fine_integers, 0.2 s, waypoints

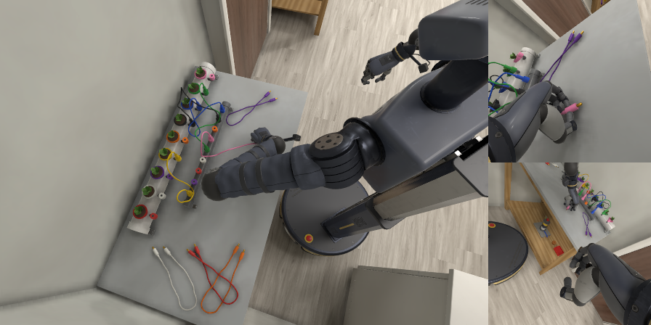R 308 -279 139, 0 0 -100, 34 94 0, 12, tips 18 28 107, 18 66 108, 6 44 74, -10 41 66, -21 39 60. L 381 212 0, 3 14 -99, -97 23 0, 0, tips 17 -35 106, 19 -57 108, 7 -44 66, -10 -40 59, -21 -40 53. Base. Camera -9 483 1106, 30 -13 -94, -54 -84 -5
30826,-27932,13947,5486,30900,-30,1155,1780,2813,10670,1789,6554,10818,587,4382,7434,-984,4065,6596,-2143,3874,5957,38067,21224,-33,-18750,23752,1383,18,1713,-3496,10565,1851,-5657,10771,663,-4371,6585,-951,-3975,5852,-2121,-4015,5294,0,0,0

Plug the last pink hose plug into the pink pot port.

30823,-27944,13943,5486,30900,-30,1141,1783,2793,10671,1786,6559,10813,582,4384,7446,-988,4076,6553,-2122,3874,5961,38324,21188,1160,-18646,23724,1410,0,1995,-5191,9606,2257,-3968,9672,659,-4372,6385,-953,-4070,5746,-2103,-4055,5229,-2,0,0
